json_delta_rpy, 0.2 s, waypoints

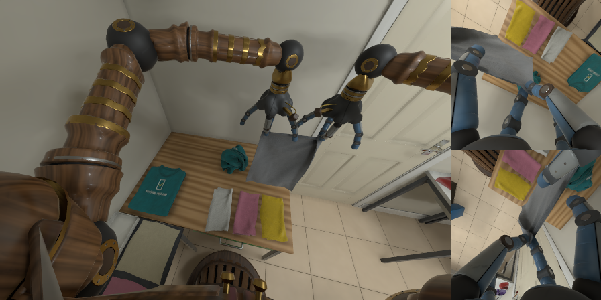R 629 -303 1337, 0 0 -100, 96 -27 -1, 0, tips 0 -4 178, 115 0 177, 6 13 184, -116 0 177. L 630 -77 1337, 0 0 -100, -96 28 0, 0, tips 0 12 182, 116 0 177, 0 -6 182, -116 0 177. Base. Head 11 49. Camera 115 11 1773, 64 12 -76, 18 -98 0

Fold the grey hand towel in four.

{"right": {"position": {"x": 0.8, "y": -1.5, "z": 0.4}, "rotation": {"roll": -0.3, "pitch": 0.2, "yaw": 0.2}, "thumb": {"thumb_x": 0.0, "thumb_y": 11.6, "thumb_z": -6.7}, "index": {"index_x": 0.8, "index_y": 0.0, "index_z": -0.1}, "middle": {"middle_x": -5.9, "middle_y": -27.6, "middle_z": -15.9}, "ring": {"ring_x": 0.0, "ring_y": 0.0, "ring_z": -0.1}}, "left": {"position": {"x": 0.3, "y": 1.5, "z": -1.2}, "rotation": {"roll": -0.6, "pitch": -0.5, "yaw": 0.1}, "thumb": {"thumb_x": 0.0, "thumb_y": -21.0, "thumb_z": -12.0}, "index": {"index_x": 0.4, "index_y": 0.0, "index_z": 0.2}, "middle": {"middle_x": 0.4, "middle_y": 23.9, "middle_z": -13.9}, "ring": {"ring_x": -0.7, "ring_y": 0.0, "ring_z": -0.1}}, "base": {"forward": 0.5, "left": 0.1, "turn_left": 0.0}}
